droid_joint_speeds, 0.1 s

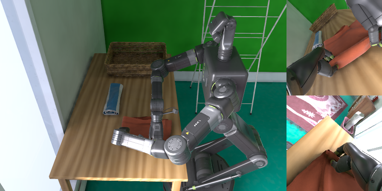R joints 71 -1 -96 89 68 -55 -1, 318 182 18, 1 -13 -99, -5 99 -13, 3, tips 16 42 121, 20 61 125, 4 60 125, -13 59 122, -28 58 109. L joints 66 46 -80 74 120 -58 -78, 499 193 21, 0 -14 -99, -4 99 -14, 4, tips 18 -41 121, 21 -61 125, 4 -60 124, -13 -58 122, -28 -58 109. Torso joints 270. Base. Camera 338 1103 1080, 6 -78 -62, -100 -7 0

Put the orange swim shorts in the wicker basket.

[0.00, 0.00, 0.00, 0.00, 0.00, 0.00, 0.00, 1.00, 0.000, 0.000, 0.000, 0.002, -0.014, -0.006, 0.000, 0.000, 0.000, 0.000, 0.000, 0.000, 0.000, 0.000, 0.000, 0.00, 0.00, 0.00, 0.00, 0.00, 0.00, 0.00, 1.00, 0.000, 0.000, 0.000, 0.000, 0.000, 0.000, 0.000, 0.000, 0.000, 0.000, 0.000, 0.000, 0.000, 0.000, 0.000, 0.000, 0.000, 0.000, 0.00]
